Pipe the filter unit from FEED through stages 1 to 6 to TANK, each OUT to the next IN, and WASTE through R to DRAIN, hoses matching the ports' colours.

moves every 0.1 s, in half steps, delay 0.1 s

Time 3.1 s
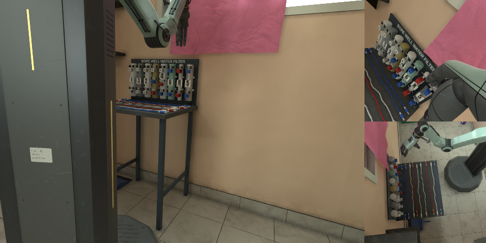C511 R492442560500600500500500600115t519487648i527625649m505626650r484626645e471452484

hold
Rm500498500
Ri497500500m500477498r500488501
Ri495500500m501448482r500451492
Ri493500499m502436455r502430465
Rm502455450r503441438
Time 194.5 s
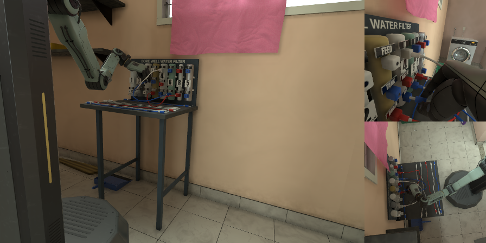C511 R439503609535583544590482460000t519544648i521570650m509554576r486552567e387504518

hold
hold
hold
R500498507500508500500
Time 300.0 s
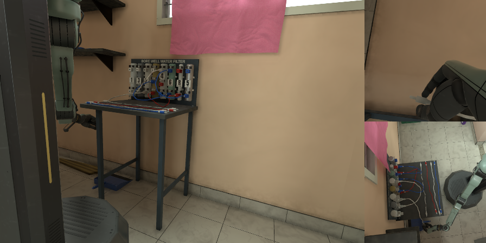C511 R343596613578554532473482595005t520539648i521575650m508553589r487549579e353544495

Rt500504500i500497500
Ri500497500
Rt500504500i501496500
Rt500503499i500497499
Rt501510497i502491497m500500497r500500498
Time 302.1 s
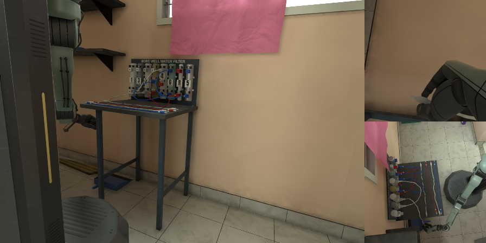C511 R343596613578554532473482595006t519539648i521576650m508553583r487549574e353544495

Rm500499504r500499504
Rm500499504r500500504
Rm500500503
R497500499
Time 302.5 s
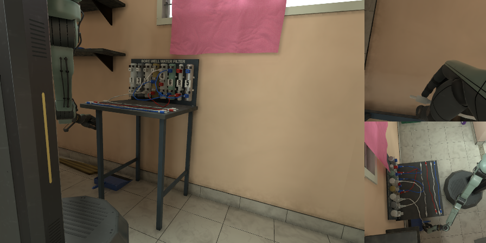C511 R343596613578554532473482595008t519536648i521576650m508552588r487549579e353544495

hold
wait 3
Rt500502501i500498501
Rt500503501i500497501
Rt500504500i500495500
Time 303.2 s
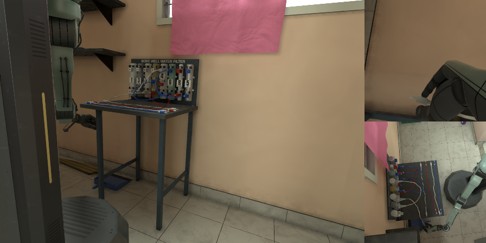C511 R343596613578554532473482595007t519538649i521575651m508552589r487549579e353544495

Rt500506500i501493500
Rt500505500i501493500
Rt501500500i500498500
Rt501507498i501492497m500500499r500500499
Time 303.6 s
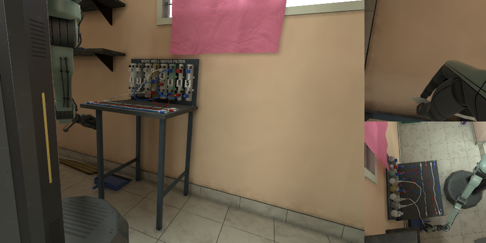C511 R343596613578554532473482595002t519540649i521570651m508552589r487549579e353544495

Rt502514495i503486494m500500496r500500496
Rt502520493i504482493
Ri503483493m500500496r500500496
Ri502482493m500500496r500500497
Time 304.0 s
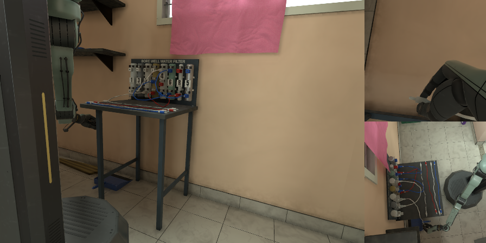C511 R343596613578554532473482595000t520543648i523569650m508552585r487549575e353544495

Rm500500496r500500497
Rm500500496r500501497
hold
Rm500500496r500501497
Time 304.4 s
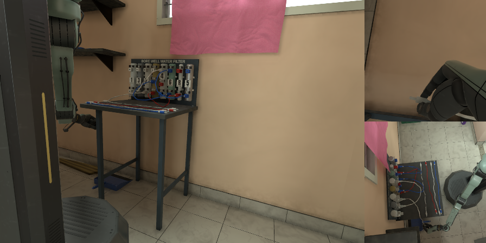C511 R343596613578554532473482595000t519543648i522568650m508553580r487550571e353544495

R500498500
R500490500m500501497r500501497e500492500
R500482500e500482500
R500474500e498472501
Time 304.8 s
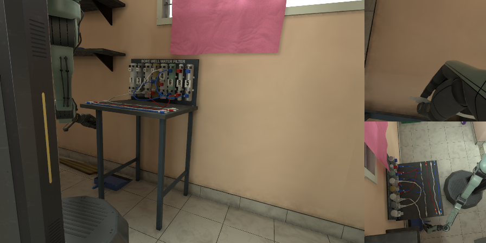C511 R343594613578554532473482595000t519543648i522568650m508553576r487551568e353542495

R500466500e498464501
R500456500e500460500
R500448500e501460497
R501450497e501460497
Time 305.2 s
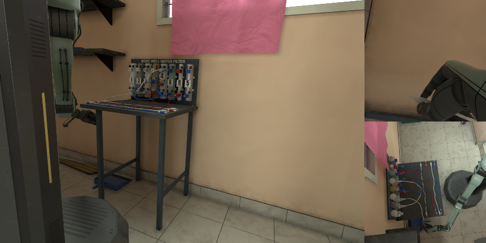C511 R343584613578554532473482595000t519543648i522568650m508554576r487551568e353534495

R502452499e500458500
R500458500e498456501
R500456500e498458501
R500458500e498458501
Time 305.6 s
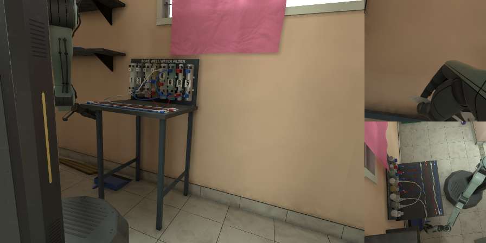C511 R343574613578554532473482595000t519543648i522568650m508554576r487551568e353525495

R500458500e498458501
R500458500e498458501
R500460500e498458501
R500458500e500458500
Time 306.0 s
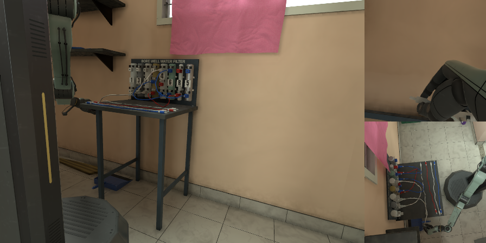C511 R343565613578554532473482595000t519543648i522568650m508554576r487551568e353515495

R500460500e500458500
R500458500e500458500
R500456500e500458500
R500456500e500458500
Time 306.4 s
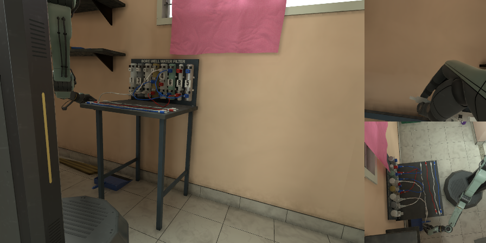C511 R343556613578554532473482595000t519543648i522568650m508554576r487551568e353506495

R502462499e498458501
R502460499e500458500
R500458500e500458500
R500456500e498458501
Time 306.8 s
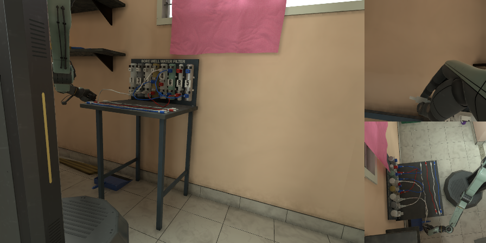C511 R343547613578554532473482595000t519543648i522568650m508554576r487551568e353497495

R500458500e498458501
R500458500e498458501
R500458500e500458500
R500458500e498458501
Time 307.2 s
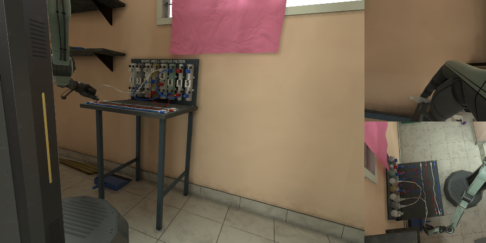C511 R343537613578554532473482595000t519543648i522568650m508554576r487551568e353488495

R500464500e499456503
R500472500e498458504
R500482500e499472503
R500492500t503519494r500501500e500488500
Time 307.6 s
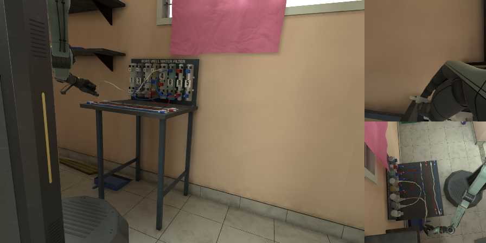C511 R343531613578554532473482595000t519543648i522568650m508554576r487551568e353479496

hold
hold
hold
hold
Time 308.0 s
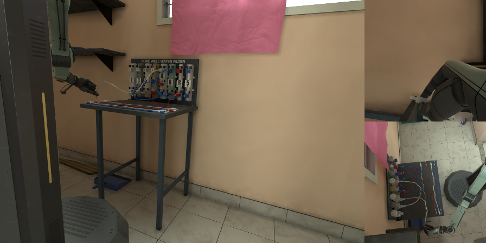C511 R343531613578554532473482595000t520543648i522568650m508554576r487552568e353479495

R509486488507510508500
R517472474513522518500
R522458462519530526500
R525450456524536530500
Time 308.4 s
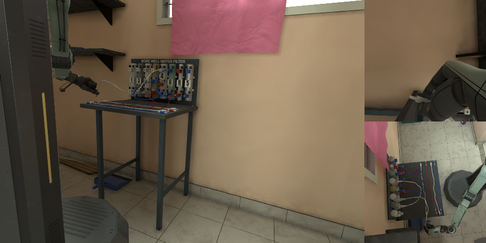C511 R345526608575561527489471595000t520543648i522568650m508554576r487552568e355482491

R529448451526540533500
R529448451526540533500
R531448450526540533500
R532446452524540534500
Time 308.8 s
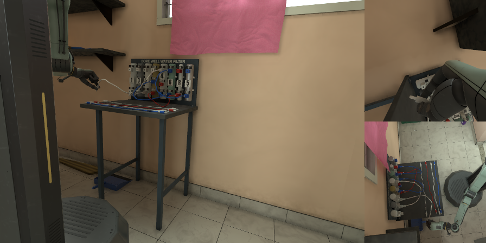C511 R351515597563575521526455585000t520543648i522568650m508554576r487552568e358486485

R536448458524540534500
R541448467524540534500
R545450479523540533500
R550450490525540532500
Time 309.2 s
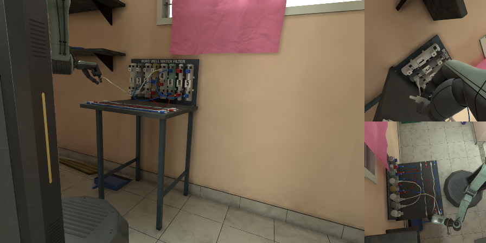C511 R359505589547586520560452564000t520543648i522568650m508554576r487552568e360488484

R556452500527542531500
R562454511527542531500
R564454523526542529500
R567454533528542528500
